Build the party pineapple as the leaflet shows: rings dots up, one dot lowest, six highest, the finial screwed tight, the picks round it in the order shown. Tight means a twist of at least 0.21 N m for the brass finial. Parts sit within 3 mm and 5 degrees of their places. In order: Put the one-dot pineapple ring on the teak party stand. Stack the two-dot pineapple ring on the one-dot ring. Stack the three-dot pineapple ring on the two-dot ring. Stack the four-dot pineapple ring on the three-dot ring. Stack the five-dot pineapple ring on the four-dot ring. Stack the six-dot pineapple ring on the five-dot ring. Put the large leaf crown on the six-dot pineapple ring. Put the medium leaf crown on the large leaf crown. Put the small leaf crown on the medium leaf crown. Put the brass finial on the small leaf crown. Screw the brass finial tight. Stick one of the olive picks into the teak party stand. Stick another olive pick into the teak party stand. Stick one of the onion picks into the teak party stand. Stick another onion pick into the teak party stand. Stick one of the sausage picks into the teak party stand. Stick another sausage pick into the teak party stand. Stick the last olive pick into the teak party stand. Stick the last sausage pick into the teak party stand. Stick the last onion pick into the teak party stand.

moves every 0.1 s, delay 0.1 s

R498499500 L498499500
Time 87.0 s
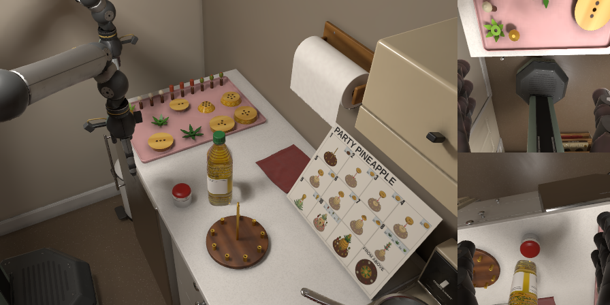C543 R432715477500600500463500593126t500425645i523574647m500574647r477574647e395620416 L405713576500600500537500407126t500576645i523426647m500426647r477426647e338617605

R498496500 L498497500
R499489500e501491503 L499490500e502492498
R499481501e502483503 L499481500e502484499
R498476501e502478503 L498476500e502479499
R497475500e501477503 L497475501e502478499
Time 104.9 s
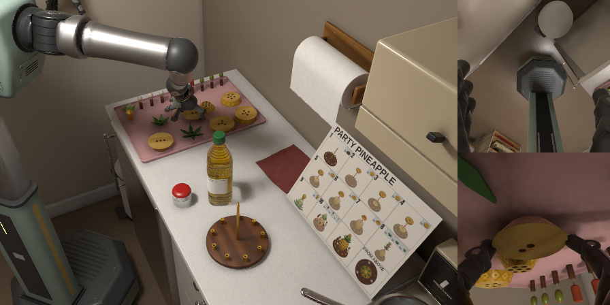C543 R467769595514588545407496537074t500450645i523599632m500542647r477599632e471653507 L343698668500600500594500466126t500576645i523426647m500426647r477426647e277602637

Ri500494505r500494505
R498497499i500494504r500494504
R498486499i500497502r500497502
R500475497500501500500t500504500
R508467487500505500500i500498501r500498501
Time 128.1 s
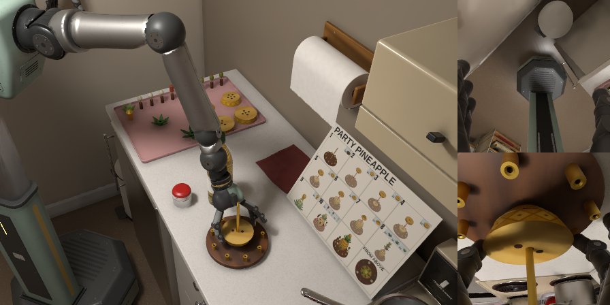C543 R511761445530588463582496556091t500441646i523579644m500550647r477578645e465627490 L343698668500600500594500466126t500576645i523426647m500426647r477426647e277603636

Rt500489500i500514492m500514500r500514492
Rt500492499i500513492r500513491
Rt500497499i500510493r500512491
R497497500t500499499i500509493
R492488502t500501499r500506496
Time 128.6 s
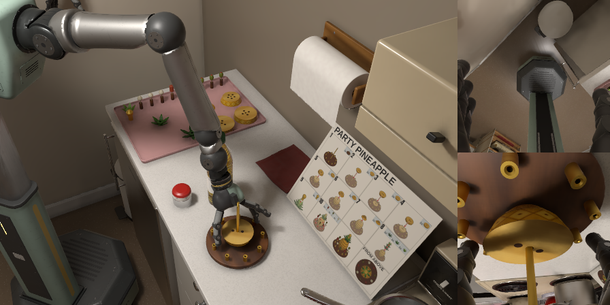C543 R511761445530588463582496556119t500428646i523598633m500565647r477598633e465627490 L343698668500600500594500466126t500576645i523426647m500426647r477426647e277603636

R486479504t500502500r500503498
R473472508t500502500
R461471511500499500500t500503500
R454473509501496500500
R451477503501491501500
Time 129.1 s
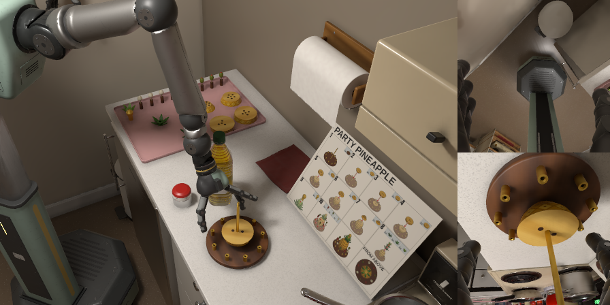C543 R498749450531588464582495558116t500432645i523602630m500565647r477602630e461613490 L342698668500600500594500466126t500576645i523426647m500426647r477426647e277603636

R448482496502486502500
R449486493503482502500e494488501
R454489503503475502500
R461491516502469501500
R472495528501466500500
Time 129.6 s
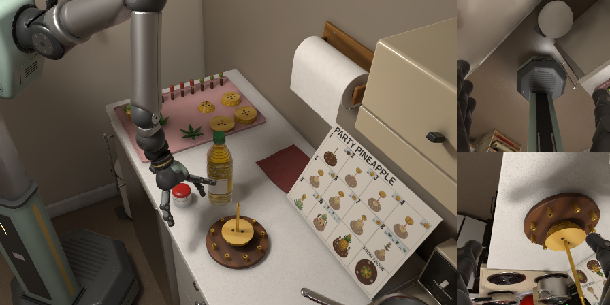C543 R472740451538590479557495582115t500433645i523602630m500565647r477602630e456603491 L343698668500600500594500466126t500576645i523426647m500426647r477426647e278603636

R482499537501465500500
R491502543502465500500
R496504546502465500500
R499505547501466499500
R500506550501466499500
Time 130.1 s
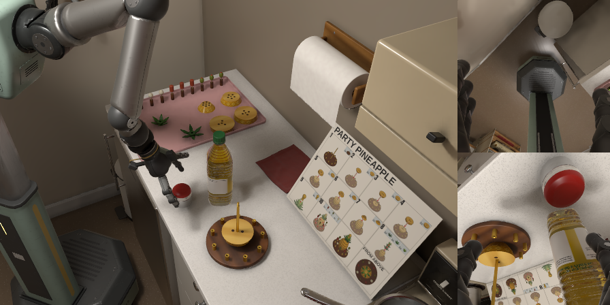C543 R466741473542591507497494600115t500433645i523602630m500565647r477602630e457606488 L343698668500600500594500466126t500576645i523426647m500426647r477426647e278603636

R501506551500465498500
R502505550500466497500
R502506550500466496500
R502506550499466494500
R501507549499468491500
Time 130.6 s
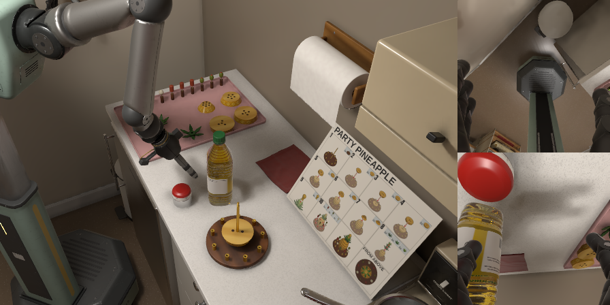C543 R467745502533589532437496577115t500433645i523602630m500565647r477602630e458608490 L342698668500600500594500466126t500576645i523426647m500426647r477426647e278603636

R501507548499469488500
R503507547498469486500
R506506545498469486500
R510505544498468489500
R514504544498467493500
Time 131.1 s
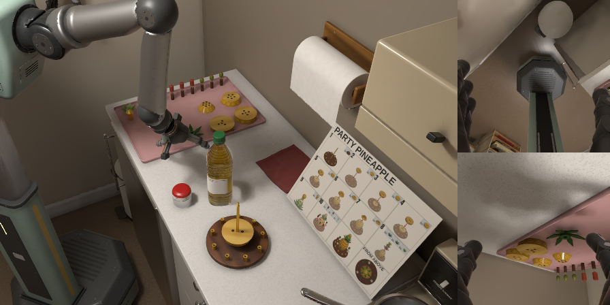C543 R470749528529583547406516529115t500433645i523602630m500565647r477602630e461614491 L343698668500600500594500466126t500576645i523426647m500426647r477426647e278603636

R518503543497466497500
R520502541496466500500
R522500540495466501500
R523499539495467503500
R523499537494469504500
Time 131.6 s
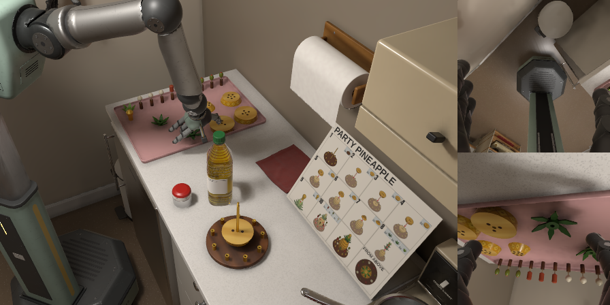C543 R480751552498586551408519465115t500433645i523602630m500565647r477602630e463616494 L343698668500600500594500466126t500576645i523426647m500426647r477426647e278603636

R522499535494471504500
R516498526496478503500e510532507
R508498515498488502500e506525502
R503497508499493501500e503517499
R503498506498494500500e503518500
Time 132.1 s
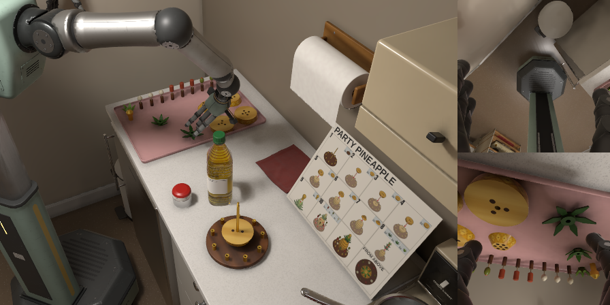C543 R489752566475588540427510432115t500433645i523602630m500565647r477602630e468628498 L343698668500600500594500466126t500576645i523426647m500426647r477426647e277602636

R503499506498494500500e503521500
R504500508499494500500e503527502
R506500510499494499500e503536499
R504499508499495500500
R503498502499496501500
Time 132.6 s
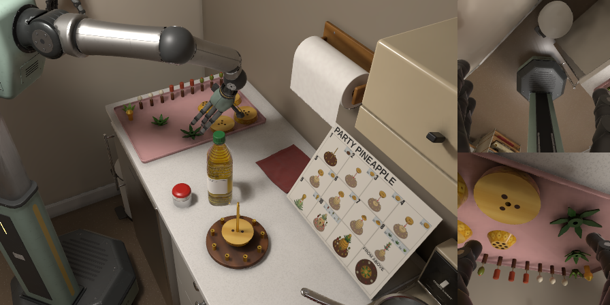C543 R492752571470589535436509423115t500433645i523602630m500565647r477602630e469640499 L343698668500600500594500466126t500576645i523426647m500426647r477426647e277602636

R504498498498496501500
R501498502498494501500e498543515
R499499507499492501500
R500500510499492501500
R499504509498493502500e502518535
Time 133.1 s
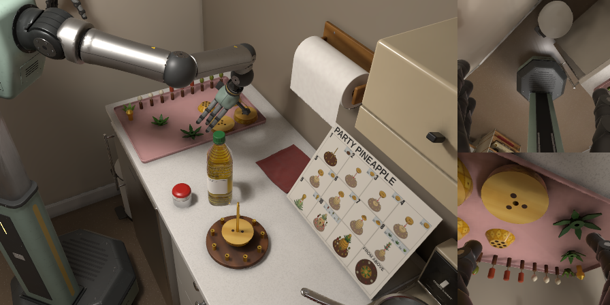C543 R495752573464589530445506417115t500433645i523602630m500565647r477602630e469661503 L343698668500600500594500466126t500576645i523426647m500426647r477426647e277602636

R501503509498493502500e502506537
R502502508498493501500e503498538
R502501507499493501500e502494538
R502503507499493501500e501494542
R503503507498493501500e497494548
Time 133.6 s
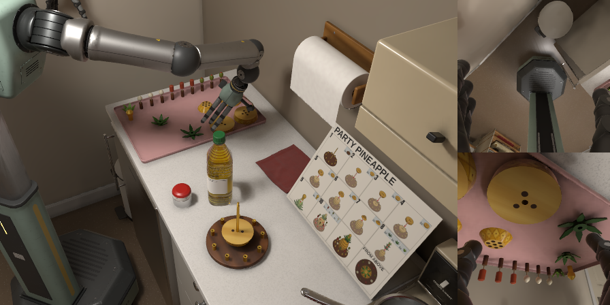C543 R496754578457588522457502410115t500433645i523602630m500565647r477602630e470664521 L343698668500600500594500466126t500576645i523426647m500426647r477426647e277602636

R505504507498495499500e495498546
R504511505499497499500e491505542
R500514501500498499500
R499506499500499499500
hold
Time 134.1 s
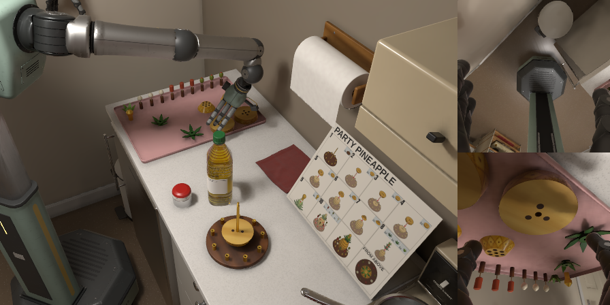C543 R499759582456588517464500407115t500433645i523602630m500565647r477602630e468664541 L342699668500600500594500466126t500576645i523426647m500426647r477426647e277603636

hold
hold
hold
R497506498e497504507
R497513496e496507508
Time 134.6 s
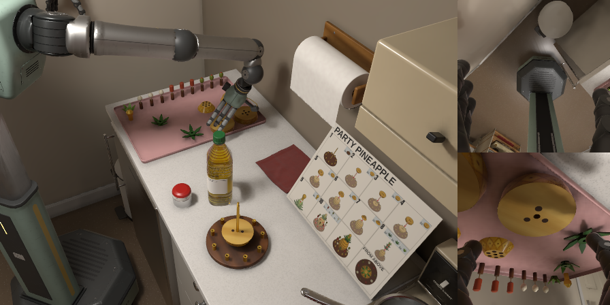C543 R499759581456588517464500407115t500433645i523602630m500565647r477602630e468664541 L342698668500600500594500466126t500576645i523426647m500426647r477426647e277602636

R497518496e495509508
R498520496e496510508
R498517498
R498512498
R498506499
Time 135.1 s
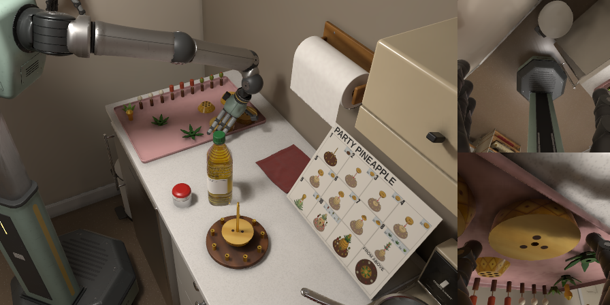C543 R499770580456588517464500407115t500433645i523602630m500565647r477602630e465668545 L343698668500600500594500466126t500576645i523426647m500426647r477426647e277602636

hold
hold
hold
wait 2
R495497498
hold
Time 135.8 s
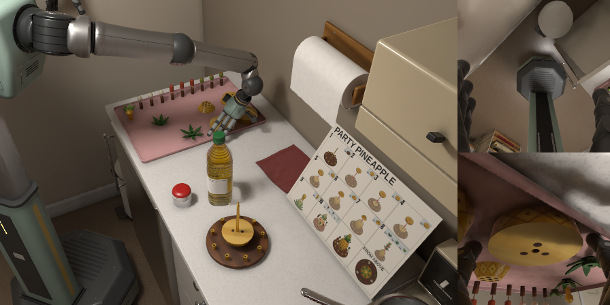C543 R499771580456588517464500407115t500433645i523602630m500565647r477602630e465670546 L343698668500600500594500466126t500576645i523426647m500426647r477426647e277602636

hold
hold
hold
hold
Rt500504500m500496500
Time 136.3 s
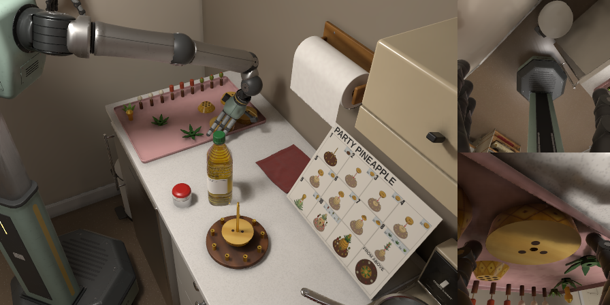C543 R499770579456588517464500407115t500433645i523602630m500565647r477602630e465669544 L343698668500600500594500466126t500576645i523426647m500426647r477426647e277602636

Rt500507500m500493500
Rt500510500m500490500
Rt500509500m500489500
Rt500508500m500489500
Rt500506500m500490500
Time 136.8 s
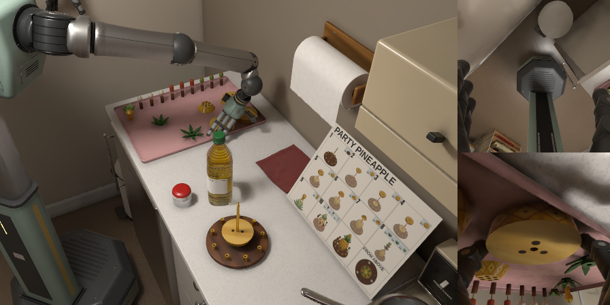C543 R499770579456588517464500407093t500442645i523602630m500553647r477602630e465669544 L343698668500600500594500466126t500576645i523426647m500426647r477426647e277602636

Rt500499500m500498500
Rt500503501i500498501m500487500r500499501
Rt500511501i500495504m500477499r500496504
R497497498t500517501i500494505m500473498r500493506
R497489498i500494505r500493506
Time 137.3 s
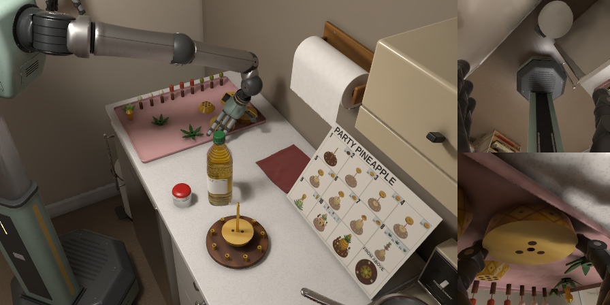C543 R499770580456588517464500407089t500442645i523599632m500549647r477599632e465669544 L343698668500600500594500466126t500576645i523426647m500426647r477426647e277602636

R497478498t500522500i500494505m500471496r500493505e509482484
R496470492500506500500i500493505r500494504e516475459
R495465485500513501500i500493504r500495503
R496463478500519501500t500520500i500494504m500470496r500494504
R496462473500525500500i500493504r500493504
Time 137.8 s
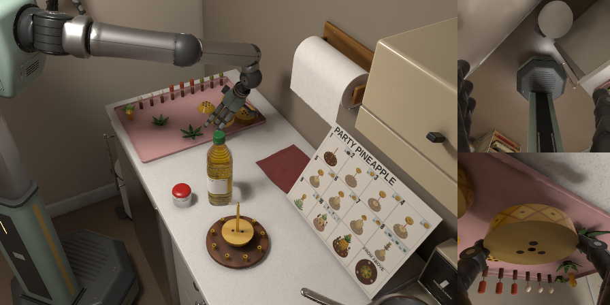C543 R498758576458588522452499412088t500444645i523589640m500549647r477590639e471660526 L343698668500600500594500466126t500576645i523426647m500426647r477426647e277602636

R497462469500530500500i500493504
R497462469500531501500
R498463468500533502500i500496502r500497502
R500465467500534502500
R504467466500534502500
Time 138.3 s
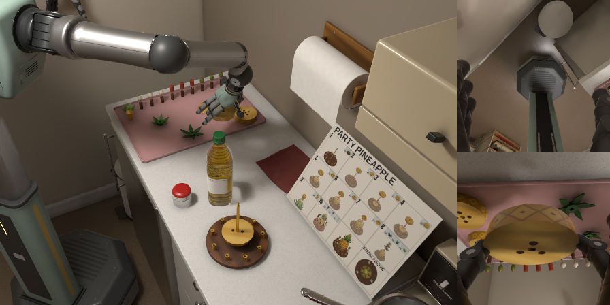C543 R498738560477589540412498452088t500444645i523581644m500549647r477583643e466640487 L342698668500600500594500466126t500576645i523426647m500426647r477426647e277602636

R507469466499533502500i500498501m500469496r500499500e473483459
R509472466499532502500r500501499e473490464
R512473466499533502500
R514473466499533502500m500470496r500498500
R515473466499533502500
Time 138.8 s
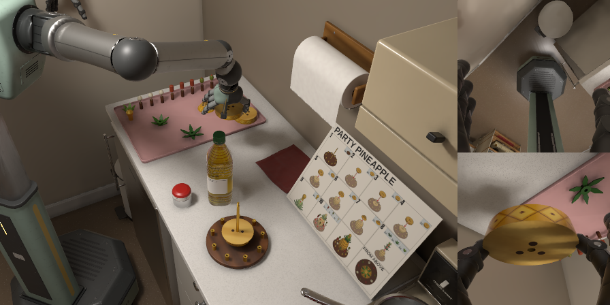C543 R504724544499589545400496507087t500444645i523579645m500549647r477582643e450629464 L343698668500600500594500466126t500576645i523426647m500426647r477426647e277603636

R516475465499533501500t500520500i500499500r500497501
R517476463498532501500e482497484
R517478461498532501500
R518480458499533500500
R519482455499532499500
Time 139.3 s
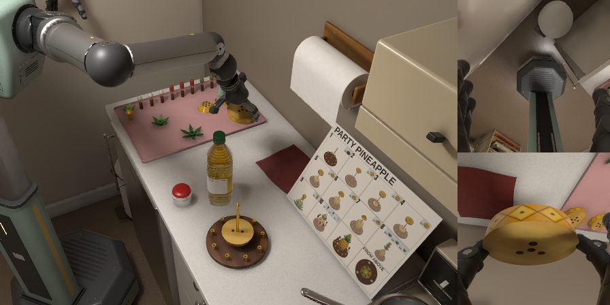C543 R515710522526590534427495569087t500444645i523578645m500549647r477579644e439626454 L342698668500600500594500466126t500576645i523426647m500426647r477426647e277603636

R518486454499530499500
R517490452499529499500
R516493452499527498500
R512497452498527498500e495503496
R506499450498529498500
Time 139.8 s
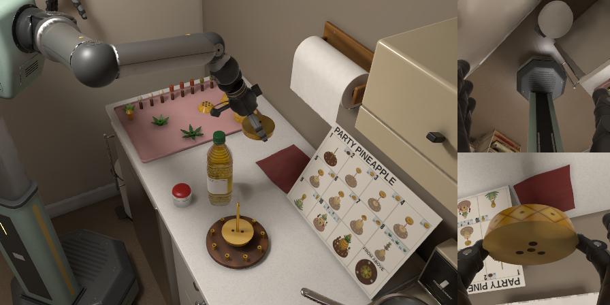C543 R526705496542590513474498597087t500444645i523578645m500549647r477579645e432624450 L343698668500600500594500466126t500576645i523426647m500426647r477426647e278603636

R500501448499530498500
R494503449499531498500
R489504449499532499500
R485505451499532500500
R481507452499532500500
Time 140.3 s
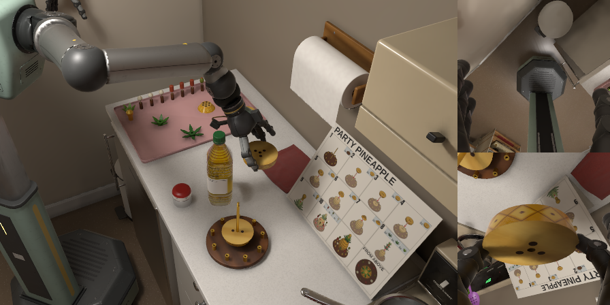C543 R525706468544589486532499595087t500444645i523578645m500549647r477579645e428625447 L342698668500600500594500466126t500576645i523426647m500426647r477426647e277603636

R480508453499533500500e498504498
R479509453499532500500
R481512456500530500500
R483515463500525500500e507500504
R489517479499515500500
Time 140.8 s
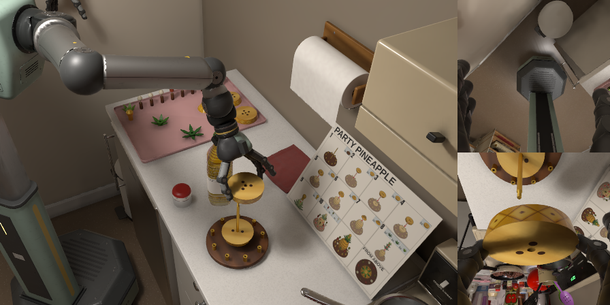C543 R516711445531588465576500565087t500444645i523578645m500549647r477579645e427626446 L343698668500600500594500466126t500576645i523426647m500426647r477426647e278603636

R495515492499505500500
R498508499500501500500
R499502500
hold
hold
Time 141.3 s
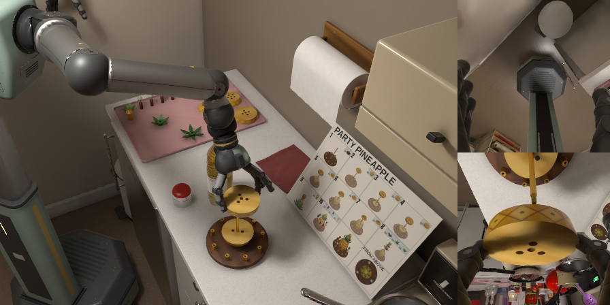C543 R513718439526588461584500554087t500444645i523578645m500549647r477579645e429627447 L343698668500600500594500466126t500576645i523426647m500426647r477426647e278603636

hold
hold
R499499500
hold
R499499500
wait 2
R498500501
R497501503
